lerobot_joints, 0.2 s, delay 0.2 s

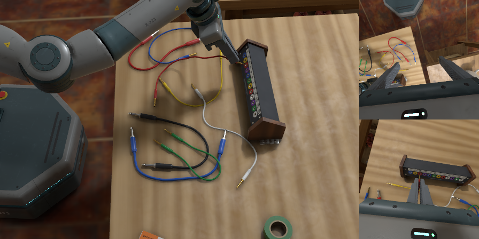R joints 75 17 -67 62 53 -76 -145, 874 -127 922, 46 5 -89, 11 -99 0, 7. L joints 109 22 -94 76 -74 97 -126, 685 120 1127, 0 0 -100, 0 100 0, 128. Torso joints 692. Camera 791 -904 1778, -4 55 -83, 100 5 -2
{"right_j1.pos": 75.3, "right_j2.pos": 17.0, "right_j3.pos": -67.1, "right_j4.pos": 62.3, "right_j5.pos": 53.2, "right_j6.pos": -76.4, "right_j7.pos": -145.0, "right_grip.pos": 5, "left_j1.pos": 108.8, "left_j2.pos": 22.2, "left_j3.pos": -93.8, "left_j4.pos": 75.8, "left_j5.pos": -74.1, "left_j6.pos": 97.4, "left_j7.pos": -126.0, "left_grip.pos": 100, "t1.pos": 692.1}

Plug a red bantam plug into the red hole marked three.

{"right_j1.pos": 75.1, "right_j2.pos": 16.2, "right_j3.pos": -67.2, "right_j4.pos": 60.0, "right_j5.pos": 52.7, "right_j6.pos": -74.6, "right_j7.pos": -146.2, "right_grip.pos": 0, "left_j1.pos": 108.7, "left_j2.pos": 22.2, "left_j3.pos": -93.8, "left_j4.pos": 75.8, "left_j5.pos": -74.1, "left_j6.pos": 97.4, "left_j7.pos": -126.0, "left_grip.pos": 100, "t1.pos": 692.1}
